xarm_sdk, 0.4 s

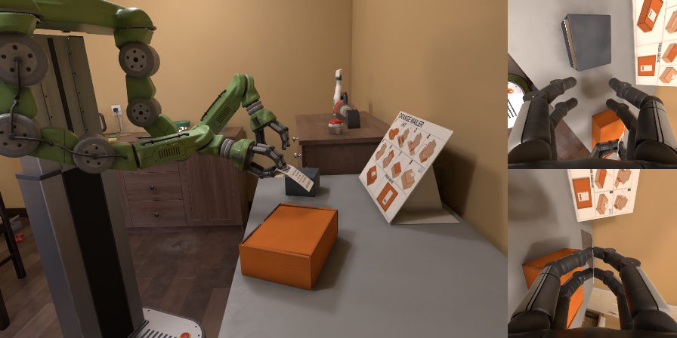R 572 150 979, 95 8 -31, 31 2 95, 0, tips 19 -4 145, 18 6 146, -18 6 145, -18 -4 145. L 496 353 981, 47 1 -88, 88 -6 47, 47, tips 19 31 147, 18 -32 147, -18 -31 147, -18 31 147. Base. Camera 884 -720 1255, -40 87 -29, 92 39 -7
right.set_servo_cartesian([572.1, 149.7, 979.5, 108.1, -0.5, 94.5])
right.set_gripper_position(0)
right.move_thumb(18.5, -3.7, 145.3)
right.move_index(18.4, 5.6, 146.1)
right.move_middle(-18.4, 5.5, 145.3)
right.move_ring(-18.4, -3.9, 145.4)
left.set_servo_cartesian([496.3, 353.4, 981.1, 151.7, -2.2, 87.0])
left.set_gripper_position(315)
left.move_thumb(18.7, 31.2, 146.5)
left.move_index(18.4, -31.6, 147.1)
left.move_middle(-18.4, -31.3, 146.8)
left.move_ring(-18.4, 30.8, 146.7)
base.move(0.0, 0.0, 0.0)

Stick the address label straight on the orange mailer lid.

right.set_servo_cartesian([571.6, 149.7, 979.7, 108.1, -0.4, 94.5])
right.move_thumb(18.5, 25.6, 123.9)
right.move_index(18.4, -39.0, 109.4)
right.move_middle(-18.4, -35.5, 111.2)
right.move_ring(-18.4, 37.5, 110.8)
left.set_servo_cartesian([495.9, 353.3, 981.2, 151.7, -2.1, 87.0])
left.move_index(18.4, -32.2, 147.1)
left.move_middle(-18.4, -31.2, 146.8)
left.move_ring(-18.4, 30.2, 146.7)
base.move(34.2, -78.7, 0.0)
